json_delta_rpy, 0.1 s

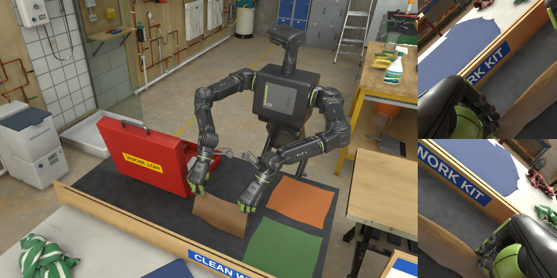R 688 -73 125, -1 2 -100, 99 10 0, 0, tips 15 38 123, 26 46 124, 2 47 124, -10 43 56, -22 42 51. L 678 117 129, -1 -9 -100, -99 15 -1, 0, tips 17 -32 123, 24 -45 124, 5 -42 123, -10 -43 56, -22 -42 51. Base. Camera 1428 435 996, -70 -45 -56, -54 84 1

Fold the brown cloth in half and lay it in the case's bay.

{}
